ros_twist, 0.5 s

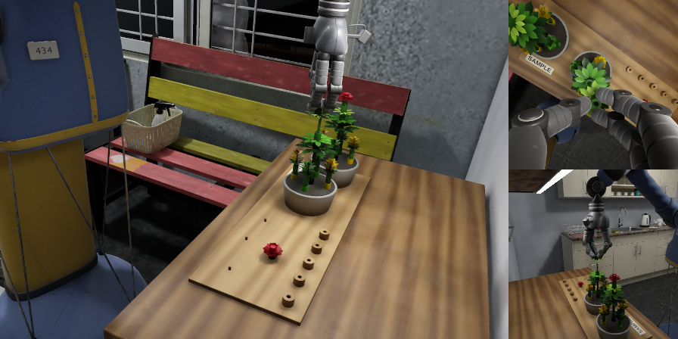R 752 255 274, 0 0 -100, 73 -68 0, 2, tips 0 -14 176, 15 12 178, -15 8 177. Base. Camera 1231 -528 571, -56 69 -46, 75 66 8

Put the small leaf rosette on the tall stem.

twist: {linear: {x: -0.001, y: 0.025, z: -0.059}, angular: {x: 0.00, y: 0.00, z: 0.00}}
gripper: {position: 0.000}
thumb: {thumb_x: 0.000, thumb_y: 0.000, thumb_z: 0.000}
index: {index_x: 0.000, index_y: 0.000, index_z: 0.000}
middle: {middle_x: 0.000, middle_y: 0.000, middle_z: 0.000}
cmd_vel: {linear: {x: 0.000, y: 0.000}, angular: {z: 0.000}}
